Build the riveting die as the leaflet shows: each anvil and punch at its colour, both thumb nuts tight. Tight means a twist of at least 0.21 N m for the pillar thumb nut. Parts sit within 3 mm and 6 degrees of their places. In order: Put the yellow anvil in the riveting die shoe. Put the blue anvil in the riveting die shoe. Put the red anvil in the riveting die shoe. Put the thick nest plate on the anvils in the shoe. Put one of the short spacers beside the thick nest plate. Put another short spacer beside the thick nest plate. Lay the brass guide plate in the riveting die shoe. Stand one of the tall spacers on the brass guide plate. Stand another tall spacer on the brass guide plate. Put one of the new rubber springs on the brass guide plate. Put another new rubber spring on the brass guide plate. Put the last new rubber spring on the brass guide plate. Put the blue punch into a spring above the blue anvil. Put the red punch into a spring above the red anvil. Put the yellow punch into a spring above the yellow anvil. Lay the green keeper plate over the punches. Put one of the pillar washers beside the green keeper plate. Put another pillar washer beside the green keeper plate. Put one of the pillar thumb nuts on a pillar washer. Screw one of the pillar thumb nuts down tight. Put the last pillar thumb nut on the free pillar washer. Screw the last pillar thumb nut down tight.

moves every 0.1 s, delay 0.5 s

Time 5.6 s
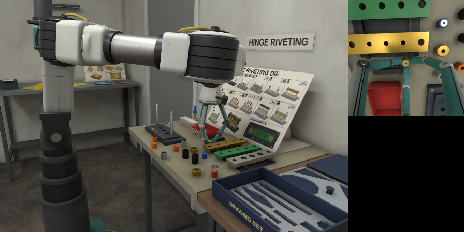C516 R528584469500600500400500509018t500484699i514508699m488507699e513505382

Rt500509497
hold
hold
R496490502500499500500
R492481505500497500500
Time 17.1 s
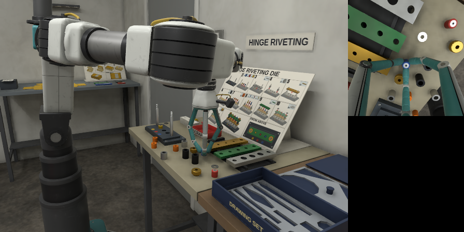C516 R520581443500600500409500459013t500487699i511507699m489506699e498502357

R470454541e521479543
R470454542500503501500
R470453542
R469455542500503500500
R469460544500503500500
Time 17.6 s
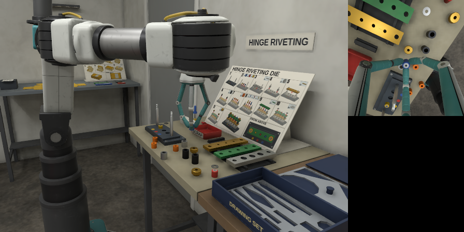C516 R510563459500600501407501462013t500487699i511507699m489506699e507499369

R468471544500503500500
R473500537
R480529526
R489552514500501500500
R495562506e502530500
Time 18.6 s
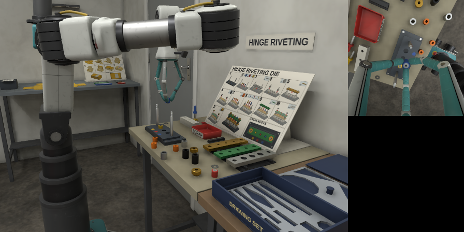C516 R490551488500600500405500468013t500487699i511507699m489506699e520489406

hold
hold
R499500501
hold
hold
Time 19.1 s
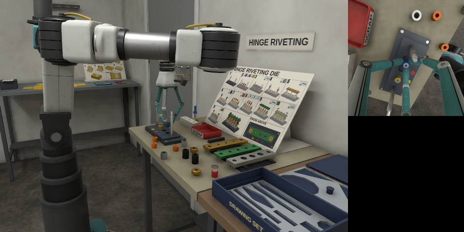C516 R490574489500600500405500469013t500487699i511507699m489506699e520501406

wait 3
R499500500
R498501500
R498502501
R498503501
R499503501
R499504500
R499504500
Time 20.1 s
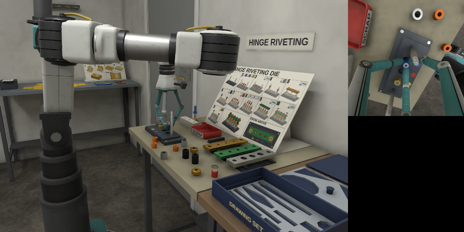C516 R490576489500600500405500468013t500487699i511507699m489506699e520503406

R499505500
R499505501
R498504501
R498503501
hold
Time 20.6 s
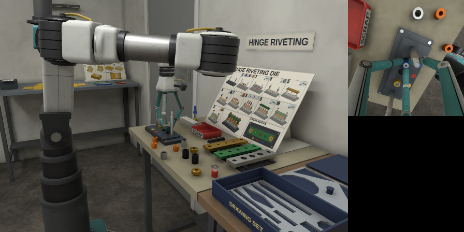C516 R489578489500600500405500468013t500487699i511507699m489506699e520504406

R499500500
hold
hold
Rt500505499i494496498m506497498
Rt500501500i500500501m501500500
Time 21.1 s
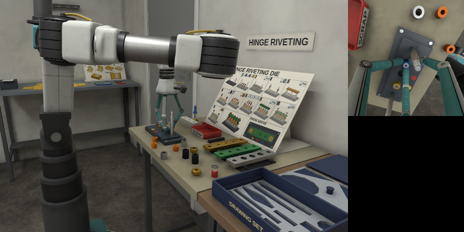C516 R489580489500600500405500468013t500487699i511507699m489506699e520505406

Rt500499500i501500500m499500500
Rt500498500i501501500m499501500
Rt500498500i501501499m498501500
Rt500498500i502501500m498501500
Rt500497500i503502500m497501500
Rt500497500
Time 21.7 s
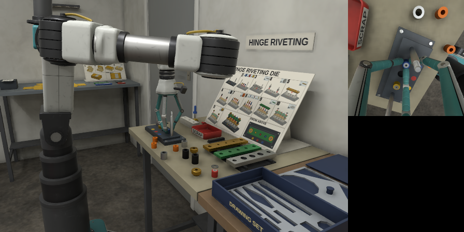C516 R489580489500600500405500468015t500487699i513507700m488507699e519505406

Rt500497500i502501500m498501500
hold
R499495501i501500500m499501500
R499486500
R498471500
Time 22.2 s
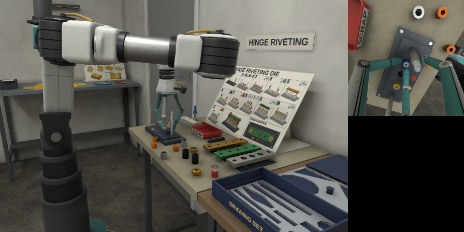C516 R489580489500600500405500468022t500483700i515509700m485509699e519505406

R498454500e501476498
R500443498e500470496
R503438492e499469488
R506445483500497500500t500498500i502501500m498501500e496474478
R511459472500490500500
R516478462499485500500t500499500i501501500m499501500
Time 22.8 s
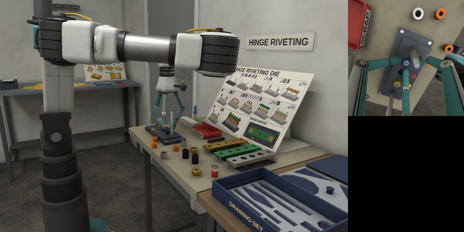C516 R489576489500600500405500468026t500480700i517510700m483510699e520503406

R520495453499481500500
R524507447499479500500
R525513443499478500500
R525516442499478500500
R525517442499479500500
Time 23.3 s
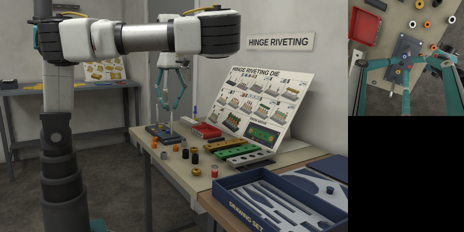C516 R492553482501600501407501463030t500478700i519511700m481511699e518491396

R526517442500479500500
R526517442500479500500e457504440
R525517441500478499500
R525518442499478499500
R526518442499479499500
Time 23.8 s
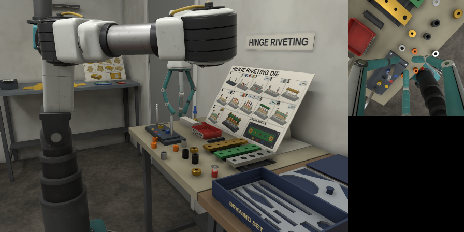C516 R502556462500600500420500439030t500479700i518511700m481511699e510495375

R526517442499479500500
R525520444500478500500
R523524447500478499500
R518528458500480499500
R511528473499483499500
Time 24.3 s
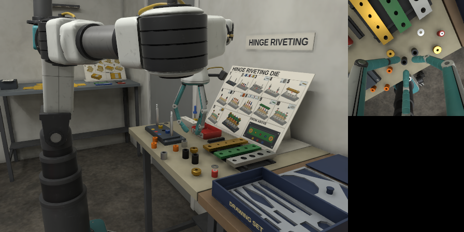C516 R513564438500600501443500418030t500479700i518511700m481511699e493498351

R505522487499488499500
R501513496
hold
hold
hold
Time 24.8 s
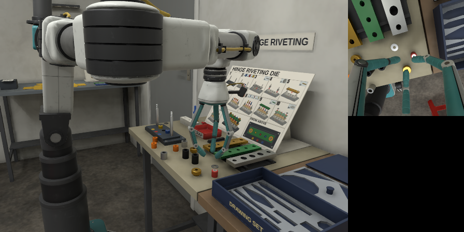C516 R523575414499600501472500404030t500479700i518511700m481511699e476498338

hold
R498503501
R498508501
R499512502
R499513502
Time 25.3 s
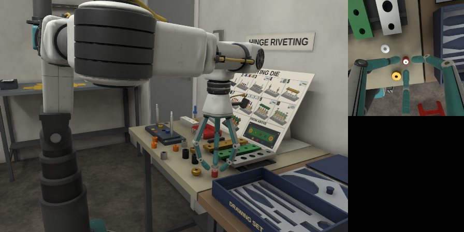C516 R524580411500600500480500402030t500479700i518511700m481511699e476499337

hold
R499504501
hold
Rt500503500i497498500m502499500
Rt500509500i492495500m507496500
Rt500501500i498499500m501499500
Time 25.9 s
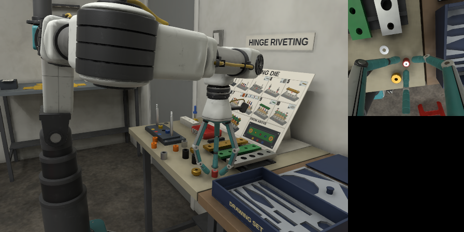C516 R524584412500600500480500402030t500479700i518511700m481511699e477499338

Rt500506498i493496497m507496498
Rt500503500i498499500m502499500
Ri497498501m503498501
Rt500499500i499499500m501499500
Rt500504498i493496497m507496497
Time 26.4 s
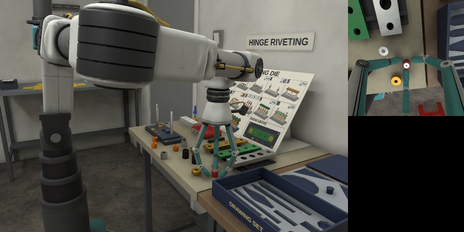C516 R524585412500600500480500402019t500485700i514508700m485509699e477499338

Rt500508496i488493494m512493494
Ri489494495m511494495
hold
hold
R498489502
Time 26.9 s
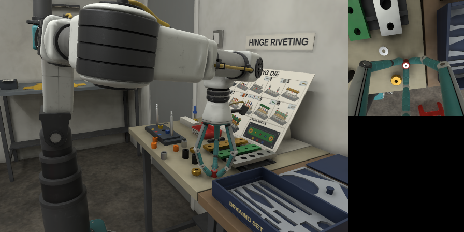C516 R524585412500600500480500402016t500486700i512507700m487508700e477499338

R496478505500499500500
R491466517500498500500
R485460531500497500500
R479462545500497500500e526497519
R474468554500497500500e533497526
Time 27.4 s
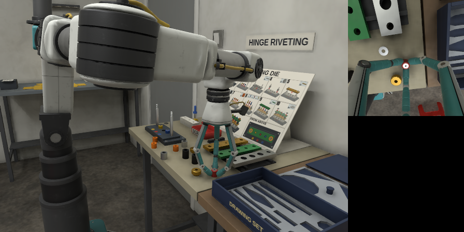C516 R524585412500600500480500402013t500487698i511506698m488507698e477499338

R471473559500497500500e538497532
R470476560500497500500
R470477561500497500500
R470478561500497501500
R471478561500497501500
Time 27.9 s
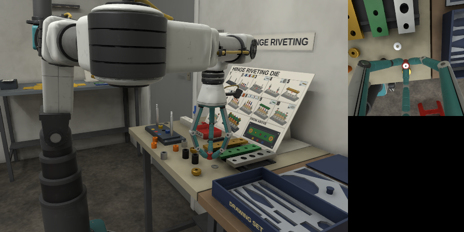C516 R520572422500600500483500401013t500487698i511506698m488507698e484498343

R470477561500497500500e538492556
R470477561500497500500t500507498i489496496e535489560
R470477560500497500500
R470478560500497500500
R471478561501497500500
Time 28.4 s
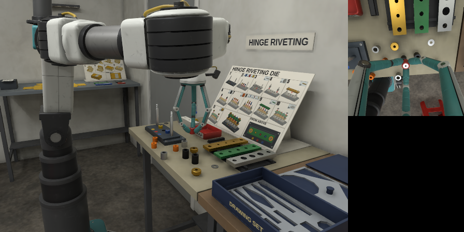C516 R509563445500600500487500401013t500487698i511506698m488507698e499498358

R470483562500496500500
R470492560500496500500e513492567
R474513552500496500500
R479535540501496500500
R487553524501496500500
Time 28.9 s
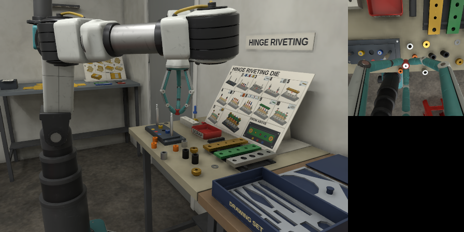C516 R498554470500600500491500400013t500487698i510506698m488507698e515493385

R493560511501496500500
R497553504i490494496
R498541501501498500500
R499525500
hold
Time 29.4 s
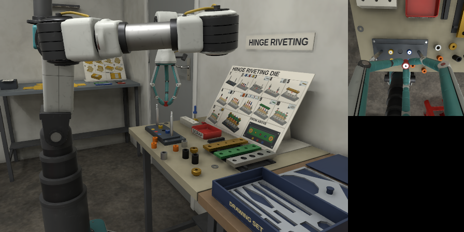C516 R487555493500600499497499400013t500487698i510506698m488507698e520492413

hold
hold
hold
hold
R498500501
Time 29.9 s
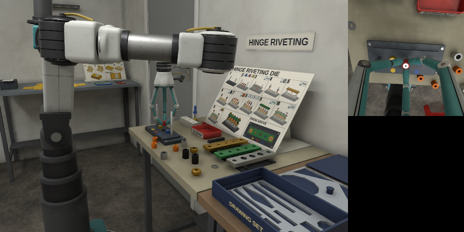C516 R486575496500600500501500400013t500487698i510506698m488507698e521503415

hold
R498501501
R498502501
R498502500
R498503500
R498503500
R498504501
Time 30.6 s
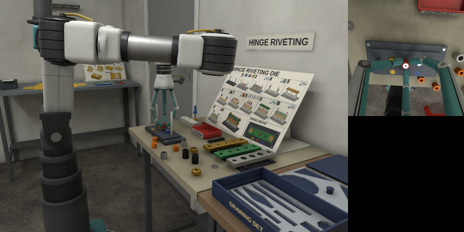C516 R486576496500600500501500400013t500487698i510506698m488507698e520504415

R499504501
R499505501
R499504500
R499503500
R499502500
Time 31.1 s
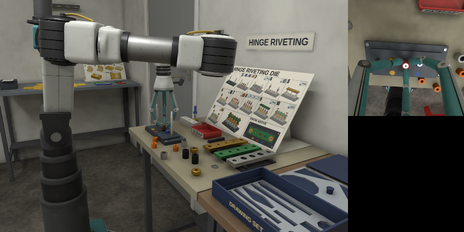C516 R486578496500600500501500400013t500487698i510506698m488507698e520505415

hold
hold
hold
Rt500505499i492495497m508495497
Rt500502500i497498499m503498499
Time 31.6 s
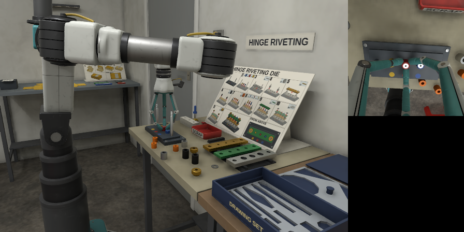C516 R486580496500600500501500400013t500487698i510506698m488507698e520506415

Rt500499500i500501500m499500500
Ri501501500m499501500
Rt500498500i502501500m499501500
Rt500498500i502501500m498501500
hold
Ri503502500
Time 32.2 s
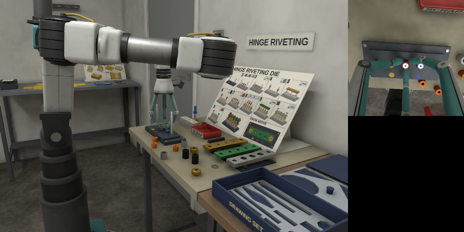C516 R486580496500600500501500400014t500486699i511506699m488507698e520506415

R499497501t500498500m499501500
R499489501500499500500t500498501i503502501m499501501
R499477501500498500500t500498501m498501501
R498460500500496500500e501477500
R499445499500495500500t500497500i502501500m497502500
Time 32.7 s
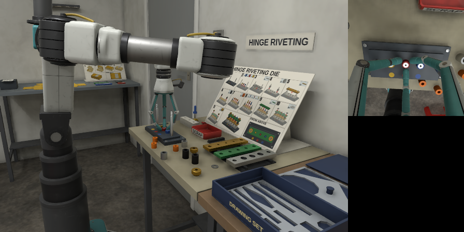C516 R486580496500600500501500400021t500483699i514508699m485509699e520506415

R505437494500493500500t500492500i507504500m493504500
R513438487500492500500t500487500i512507500m489507500
R526455476499491500500t500484500i514508500m486508500
R537474465499491500500t500487500i511506500m489507500
R545494458499491500500t500493500
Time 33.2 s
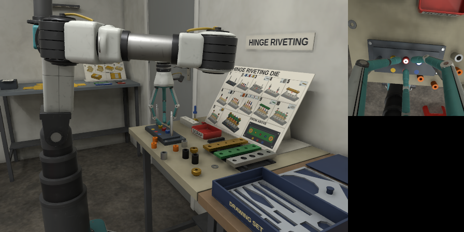C516 R486572496500600500503500400026t500481700i517510700m483510700e521503415

R548507455500492500500
R549514455500493500500i501501500m499500500
R549517455500493499500e482509444
R549518456500493499500e481507449
R549518455499493499500
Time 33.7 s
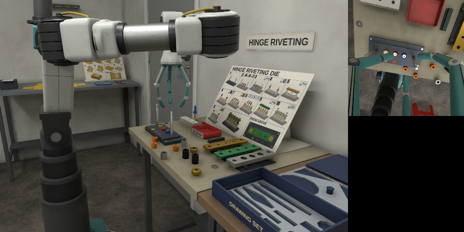C516 R495553488500600500515500401065t500461700i533519700m467520700e520492406

R549518455499494499500
R550518455499494499500
R549518455500493499500
R549518455500493499500
R549517455500493499500
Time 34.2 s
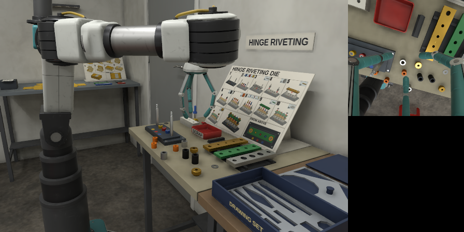C516 R518560467500600501527501404067t500460700i535520700m465520700e512497379

R549517455500493499500
R549517455499494499500
R546518457500494499500e493502490
R536520467500494499500
R523520478
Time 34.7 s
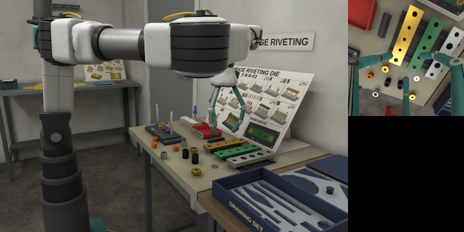C516 R537567450500600501535501406067t500460700i535520700m465520700e506499368

R511515489499497499500
hold
hold
hold
hold
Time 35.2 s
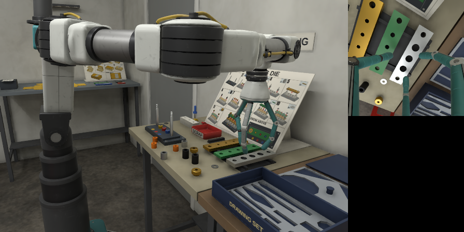C516 R556575433500600501543501410067t500460700i535520700m465520700e502501362

R498503501
R498507502
R498511502
R498511501501500500500
R499508501
hold
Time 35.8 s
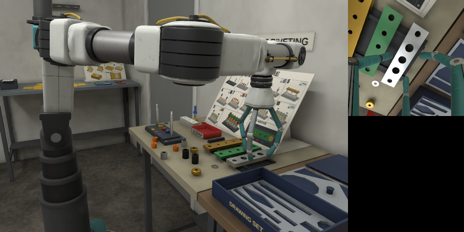C516 R558579430500600500545500411067t500460700i535520700m465520700e502502361

hold
hold
Rt500503500i497498500m503499500
Rt500509500i493496500m507496500
Rt500512500i489494500m511494500
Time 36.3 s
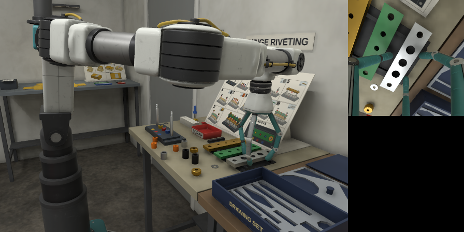C516 R558583431500600500545500411067t500460700i535520700m465520700e502503361

Rt500506500i495497500m505497500
Rt500504498i495496498m505497498
Rt500510496i490492496m510492496
Rt500516496i484488495m516488495
Ri487489496m512489496
